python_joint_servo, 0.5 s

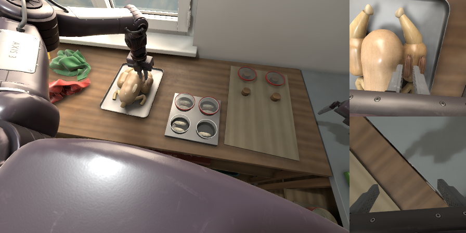R joints 98 60 -118 71 -58 0 131, 580 -500 122, 25 -13 -96, -48 -88 0, 110. L joints 95 42 -121 69 -66 10 126, 565 353 83, 0 5 -100, 12 -99 -5, 18. Torso joints 750. Base. Camera 117 21 662, 44 16 -89, 34 -94 0
right.servo_j([1.710, 1.055, -2.062, 1.231, -1.019, 0.005, 2.280])
right.gripper.move(0.110)
left.servo_j([1.655, 0.725, -2.114, 1.201, -1.158, 0.183, 2.196])
left.gripper.move(0.018)
torso.move(0.750)
base.move(0.000, 0.000, 0.000)

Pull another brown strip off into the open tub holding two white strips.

right.servo_j([1.709, 1.052, -2.062, 1.227, -1.019, 0.007, 2.280])
left.servo_j([1.616, 0.710, -2.113, 1.169, -1.130, 0.179, 2.189])
left.gripper.move(0.009)
